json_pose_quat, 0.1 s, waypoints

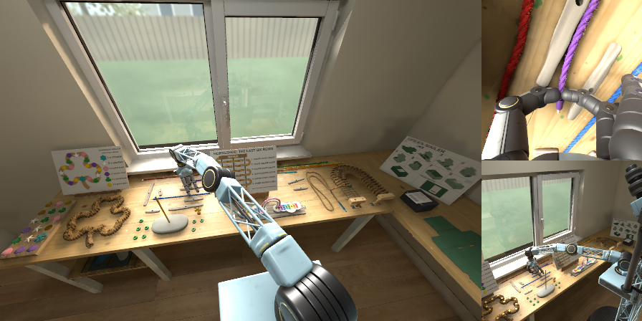R 875 419 6, -11 -5 -99, -92 -37 12, 0, tips 0 -14 157, 30 112 167, 0 9 159, -30 114 166. Base. Camera 24 188 905, 75 -14 -65, -19 -98 0
{"arm": {"position": [0.875, 0.419, 0.006], "rotation": [0.051, 0.827, -0.558, -0.035], "gripper": 0.000, "thumb": [0.000, -0.014, 0.157], "index": [0.030, 0.112, 0.167], "middle": [0.000, 0.009, 0.159], "ring": [-0.030, 0.114, 0.166]}, "base": [0.000, 0.000, 0.000]}

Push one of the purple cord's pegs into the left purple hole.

{"arm": {"position": [0.875, 0.419, 0.043], "rotation": [0.050, 0.823, -0.565, -0.031], "thumb": [0.000, 0.001, 0.148], "index": [0.030, 0.104, 0.172], "middle": [0.000, -0.014, 0.142], "ring": [-0.030, 0.103, 0.173]}, "base": [0.000, 0.000, -0.001]}
